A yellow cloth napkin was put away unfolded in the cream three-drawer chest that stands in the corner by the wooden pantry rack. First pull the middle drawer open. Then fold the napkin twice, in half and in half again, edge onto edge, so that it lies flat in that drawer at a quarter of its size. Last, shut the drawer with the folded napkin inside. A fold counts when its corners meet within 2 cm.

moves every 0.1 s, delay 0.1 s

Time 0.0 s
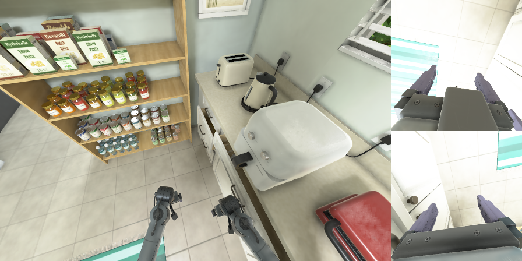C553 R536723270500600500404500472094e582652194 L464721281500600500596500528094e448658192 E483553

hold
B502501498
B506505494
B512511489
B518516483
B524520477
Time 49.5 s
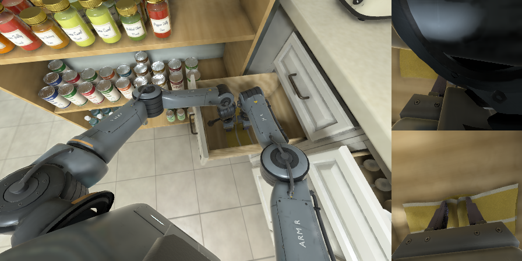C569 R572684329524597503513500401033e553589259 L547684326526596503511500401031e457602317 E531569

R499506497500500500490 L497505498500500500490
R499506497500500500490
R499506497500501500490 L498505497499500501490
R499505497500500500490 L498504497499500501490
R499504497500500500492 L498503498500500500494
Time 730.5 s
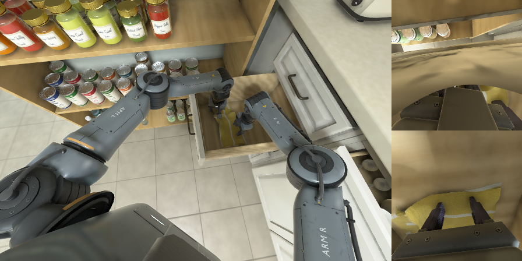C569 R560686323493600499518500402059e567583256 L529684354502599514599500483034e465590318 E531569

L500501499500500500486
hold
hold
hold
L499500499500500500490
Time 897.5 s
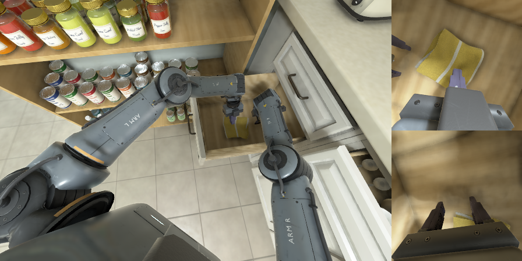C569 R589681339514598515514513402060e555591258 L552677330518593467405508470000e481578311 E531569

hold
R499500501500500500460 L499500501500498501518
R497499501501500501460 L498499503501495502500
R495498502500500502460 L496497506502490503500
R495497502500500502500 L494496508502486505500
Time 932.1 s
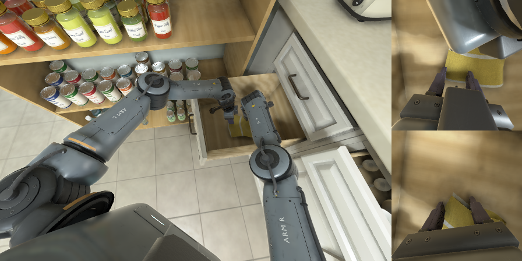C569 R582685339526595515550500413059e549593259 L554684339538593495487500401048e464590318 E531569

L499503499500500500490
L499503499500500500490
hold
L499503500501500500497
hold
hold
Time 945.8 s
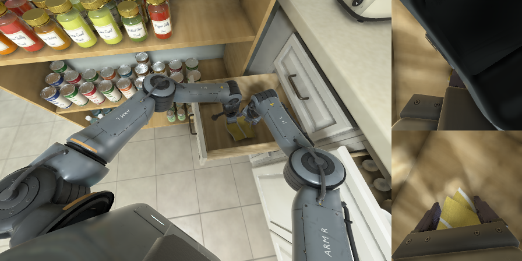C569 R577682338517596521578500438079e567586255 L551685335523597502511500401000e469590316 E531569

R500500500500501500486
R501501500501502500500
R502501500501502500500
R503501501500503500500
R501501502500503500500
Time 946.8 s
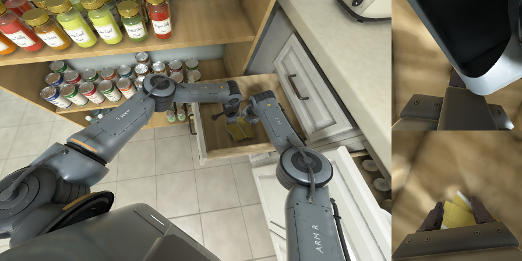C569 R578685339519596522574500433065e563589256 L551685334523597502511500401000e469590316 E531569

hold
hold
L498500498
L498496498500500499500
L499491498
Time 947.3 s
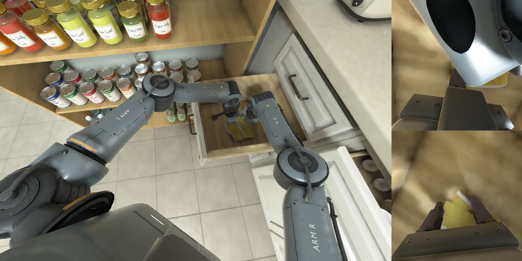C569 R579685340519596522574501433065e562589257 L551684334524597502511499401000e468589317 E531569

R500504499500500500493 L498488498
R501504498500502500500 L494489495499500501500
R502504497500505499500 L490492490499500502500
R503504496500506499504 L487493486499500503500
R502504495500507500493 L486494485498500503500
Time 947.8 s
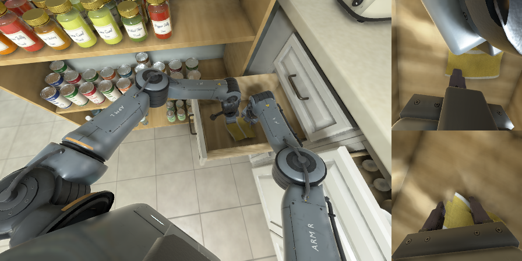C569 R579685339521596521569501428058e562590257 L546679329521598501511498401000e463587319 E531569

R503504494500508500500 L489496488
R503504494500509499500 L493498492499500502500
R504504494500510499500
R504504494500509500500
R502504496500506500500
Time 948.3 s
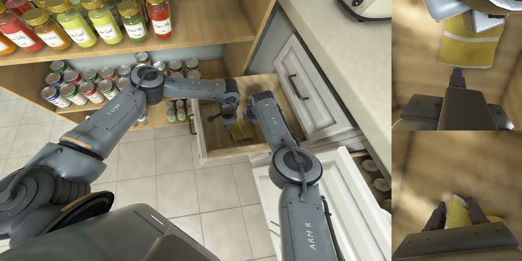C569 R581685338524595518557501418051e560591257 L544678327519598500511498401000e461586320 E531569

Re495509500
hold
Re501507498 L499500499
Re503508497 L499500499
Re506508496
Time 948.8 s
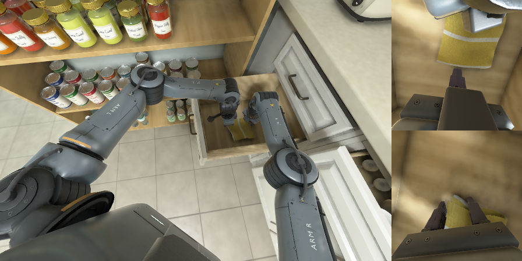C569 R581685338525595518555501417051e559593256 L543678327519598500511498401000e461586320 E531569

R500504497e507508496
Re507509495
Re507510494
Re511514491
Re508514492
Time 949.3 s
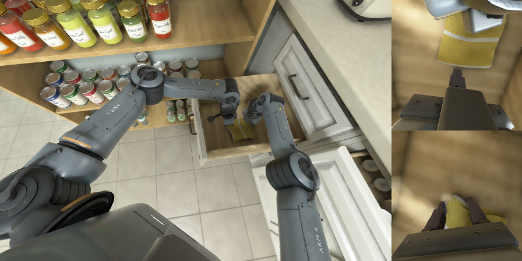C569 R581685338525595518555501417051e563597253 L544678327519598500511497401000e461586320 E531569

Re507514492
R500504497499500500495e507517490
R501504496499504500500e502512494
R503504495500509499500 Le501497500
R504504494500512499500
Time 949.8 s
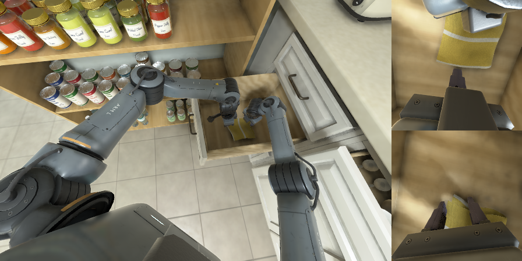C569 R582685337527595515548500412046e565602251 L543678327519598500511497401000e461586320 E531569

R504504494500514499500
R504504494500513499500
R504504494499510500500
R503504495499507500500
hold
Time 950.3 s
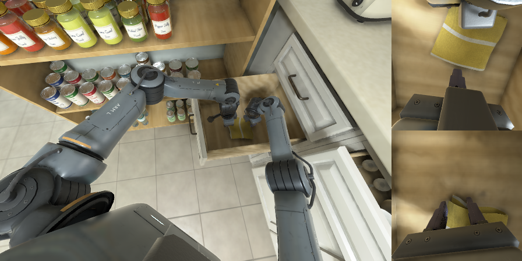C569 R583685336529595510532500405046e562601252 L543678327519598500511497401000e461586320 E531569

hold
hold
R501504497500500499504 L508501511500500498500
L517502524500500496500
R501504498499501500500 L524502533500500495500
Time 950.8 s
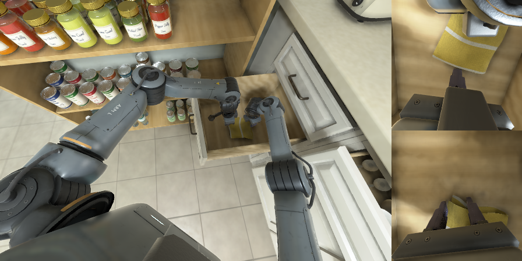C569 R583685335530595511531501405046e563601252 L547678332521598499511497401000e464586319 E531569

L526503537500500494500
R501504499 L519506528500500495500
R501504499500501500500 L510509515501500497500
R500504498 L503512506
L501513501
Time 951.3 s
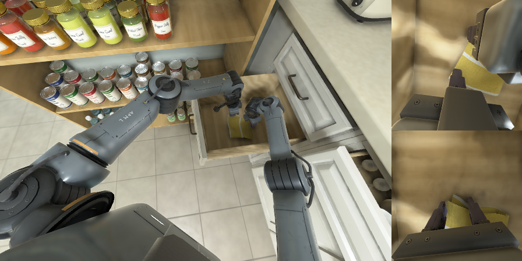C569 R583685336530595510530501405050e562600253 L556683345528596500511497401000e474589313 E531569

L500511500
R500504497500501500500 L500508499
R501504496500504500500 L501505498
R502504495499507500500 L503503496500500499500
R503504493499509500500 L505503494500500498500
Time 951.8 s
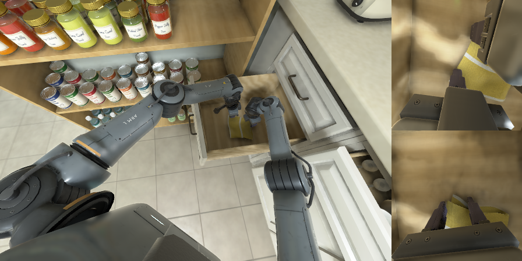C569 R584685335530595508525500403050e561600253 L557685344529596500511497401000e476591311 E531569

R503504492500509500496 L505503493500500498500
R504504492500509500500 L505503493
R504504492499508500500 L504503493500500499500
R503504493499507500500e499502500 L503503493500500498500
R502504493499507499500e501505498 L502503494
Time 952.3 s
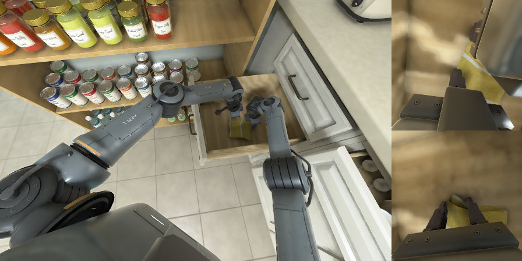C569 R585685333531595503510501400046e560599254 L559685342532595501511497401000e475592312 E531569

R502504493499506499500e501505498 L503503495
R503504494500505500500e502504498 L503503495499500499500
Re501503498
hold
L500503497
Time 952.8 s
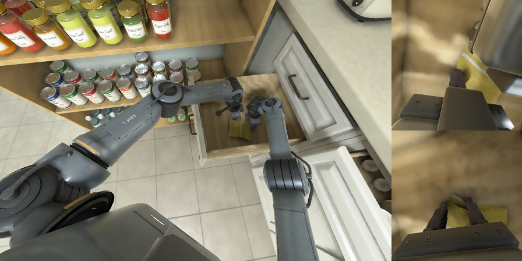C569 R586685332531595502503501400046e561601253 L561685342533594500511497401000e475592311 E531569

hold
R500504496499500500505
R500504497499499500500 L498503497
R500504498499497500500 L497503498500500501500
R499504499500494500500 L496503500
R498504500500493500500 L495503501500500502500
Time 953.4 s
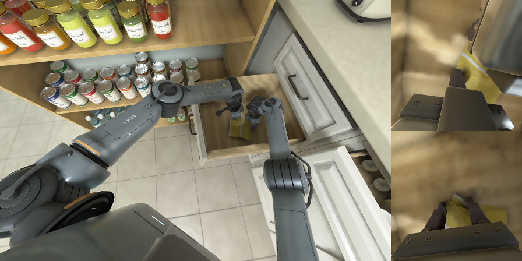C569 R585685333531595503508501400051e561601253 L560685342533595500510497401000e475592312 E531569

R497504501499493500500 L493503502
R496504502500492500500 L493503503499500502500
R495504502500492500500 L492503503
R496504501499493500500 L493503502500500502500
R496504502500493500500 L492503503
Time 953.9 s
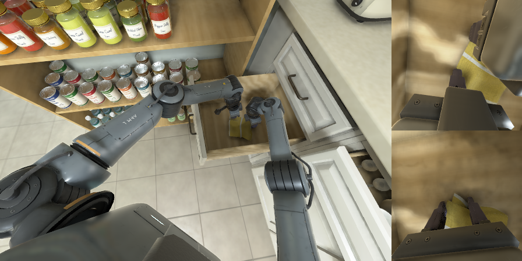C569 R584685334531595507521500402051e562601253 L558685343530595500511497401000e475591311 E531569

R495504502500493500500 L493503503500500502500
R496504501500494500500 L494503503
R497504500500496501500 L495503502
R498504499 L495503501
R498504499499499500500
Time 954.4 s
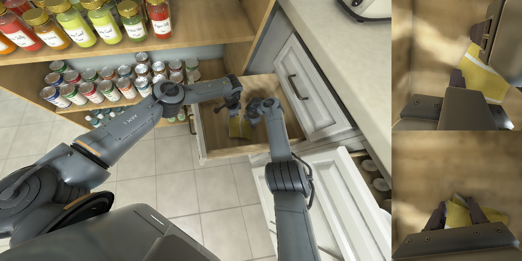C569 R584685335530595510529501404051e562602252 L556685345529596500510497401000e476591311 E531569

hold
hold
R499504499502500501500
R499503498504500502500
R499502498506500502497
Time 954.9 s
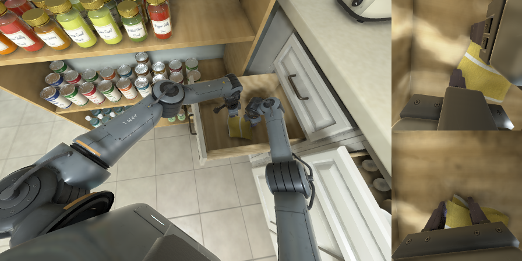C569 R583685336529595512530503405051e565604250 L556685345529596500510497401000e476591311 E531569

R499502498507500502500
R499502498506500502500 L498503499
R499502498505500502500 L499503499
R499503498504500502500 L501503498
L504503498500500499500
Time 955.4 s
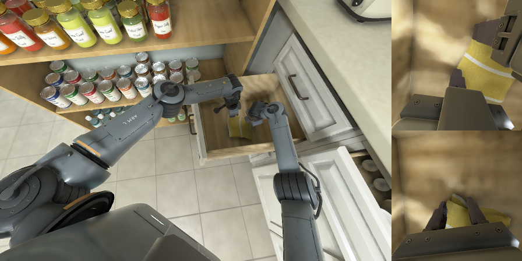C569 R583684335526594522529513405048e572610243 L557685345529596500511497401000e477591311 E531569

L506503497499500498500
L505503497
L505503496500500499500
R499504498500500500503 L503503497500500499500
hold
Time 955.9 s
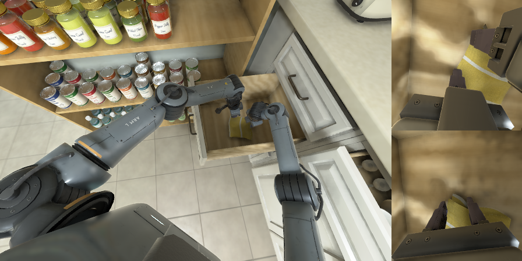C569 R583684335527594521529513405048e572610243 L560685345531595499511496401000e478592309 E531569

L500503498
hold
hold
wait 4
L500503497
L501503497
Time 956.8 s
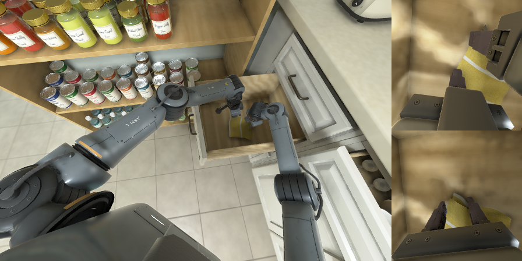C569 R583684335527594521529513405051e572610243 L560685345531595500511496401000e479592309 E531569

L503503497499500499500
L503503497
L502503497
L502503497
hold
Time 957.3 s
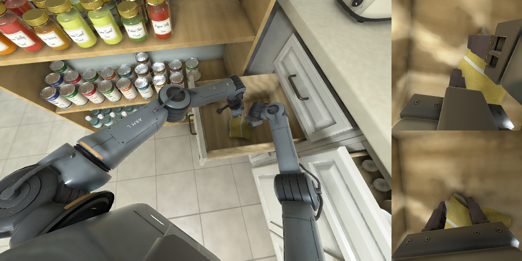C569 R583684335527594521529513405051e572610243 L562685344532595499511495401000e481592307 E531569

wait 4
R500503498
R500501498
R500498498
R500495498
R500493499
R500492500
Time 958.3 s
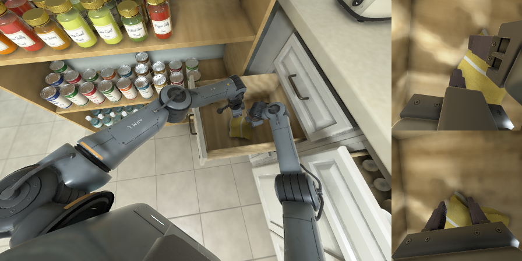C569 R583682335526594522529513405051e573609243 L562685344532595499511495401000e481592307 E531569

R500492500
R500493499
R500495499
R500497499
hold
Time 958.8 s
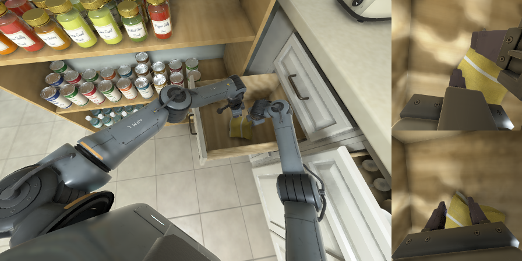C569 R583679335526594522529514405051e573609243 L562685344532595499511495401000e481592307 E531569

hold
hold
L500501498
L499499498
L499495498
L499491500
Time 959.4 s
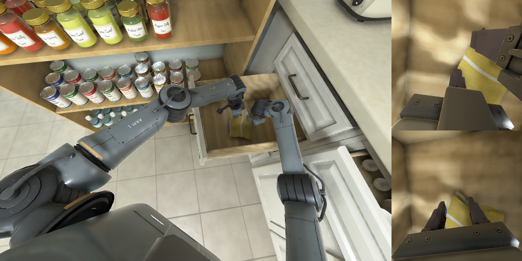C569 R583679335526594522529514405051e573609243 L562684344532595499510495401000e480591308 E531569

L499489501
L499489500e493490508
L498489500
L494489501501500501500
L487489502501500502500
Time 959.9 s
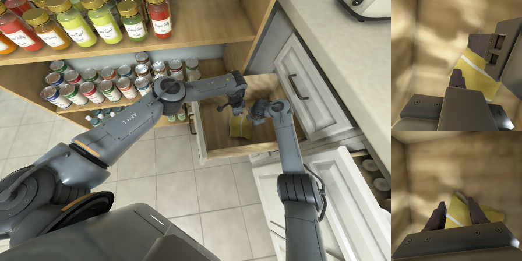C569 R583679335526594522529514405051e573609243 L560678344531595499511496401000e476587313 E531569

L482490504501500502500
L478491504502500503500
L478492504502500503500
R500500500 L483494503501500502500
L489497502501500501500
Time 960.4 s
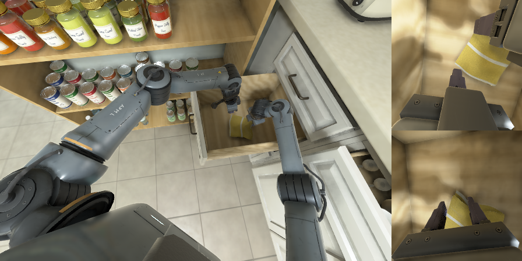C569 R583679335526594522529514405051e574609243 L549673346527596503511500401000e465583319 E531569

L495498500
hold
L500500500
hold
hold
Re503494502
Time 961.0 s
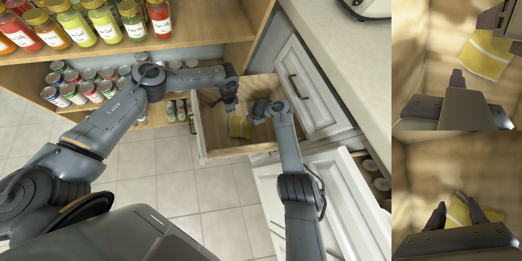C569 R583678335526594522529514405051e573609243 L548672346527596503511500401000e464583320 E531569

Re504487505
R500500500e504485506
Re503485506
R500500500e502484506
Re502484506
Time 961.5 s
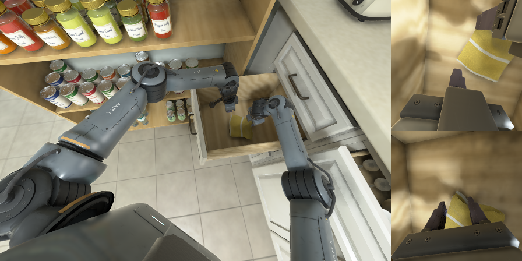C569 R583678335526594522529514405051e575601247 L548672346527596503511500401000e464583320 E531569

Re502485505
Re502482507
Re502477508
Re502476509
R500500500e501475509
hold
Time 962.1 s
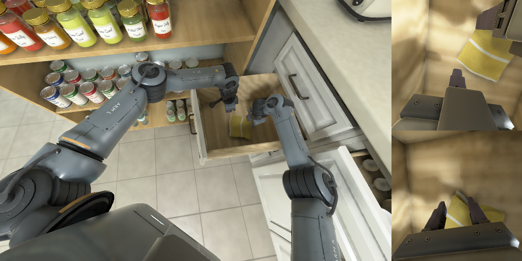C569 R582679335526594522530514406051e575597248 L548672346527596503511500401000e464583320 E531569

R503499499500500500500
hold
R501500499 L501501499
R502500502500500499500 L502502499
R503500504501500498500 L505503500500500499500
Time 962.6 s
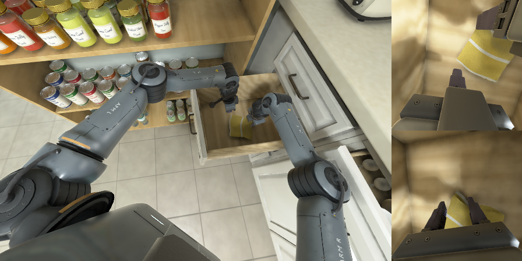C569 R584678335527594522530514406051e575594249 L549673346527596503511500401000e464583320 E531569

R505499505502500497500 L509506499499500498500
R507499506502501497500 L511508497499500498500
R508500507503501496500 L513508497499500497500
R508500508503500495500 L514508498499500497500
R509499507503500495500 L513509499499500497500
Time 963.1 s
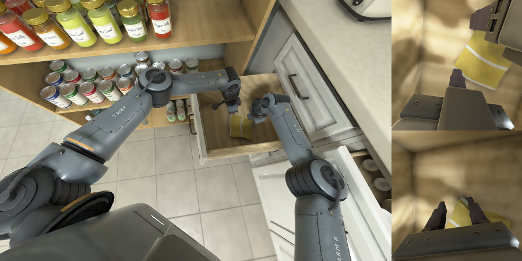C569 R587678339533591526530516406051e574594250 L555677345531595501511498401000e469586317 E531569

R509499507503500496500 L513509498499500497500
R509500507503500496500 L512508498500500497500
R507499507503500497500 L511507498500500498500
R504500504502501498500 L507505499
R503500502501501498500 L505503499500500499500
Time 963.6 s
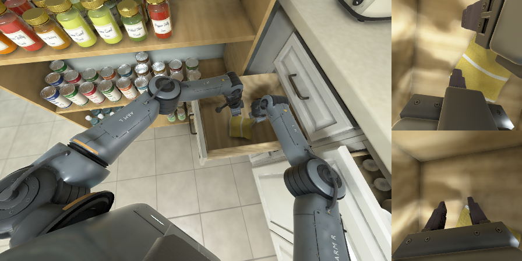C569 R591678342539587530531519407051e573594250 L561681344535594500511496401000e474590313 E531569

R501500501 L502501501500500499500
hold
hold
hold
hold
R499500501
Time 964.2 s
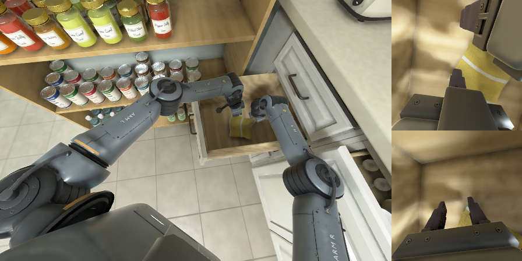C569 R592678342540586530531519407051e573594250 L562681344536593500511496401000e474590313 E531569

R499501502501499500500
R499502504 L499501500
R499503504501500501500 L500502499
R498504503501500501500 L500503500
R500505501 L499504500
